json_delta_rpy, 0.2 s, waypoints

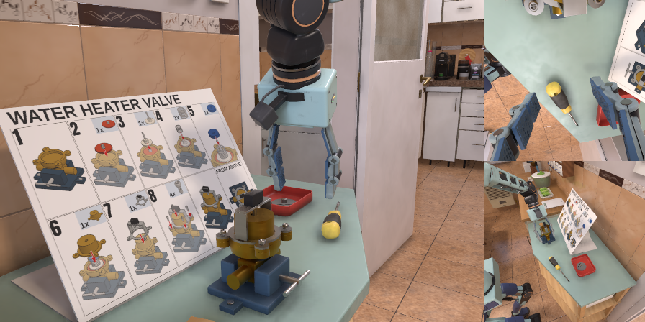R 439 106 971, 7 -40 -91, 100 5 6, 71. Base. Camera 239 718 1157, 44 -87 -23, -90 -44 -3

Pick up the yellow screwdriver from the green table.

{"arm": {"position": {"x": -11.1, "y": -43.5, "z": -9.6}, "rotation": {"roll": -8.0, "pitch": 0.0, "yaw": 2.5}}, "base": {"forward": -0.1, "left": 0.0, "turn_left": 0.0}}
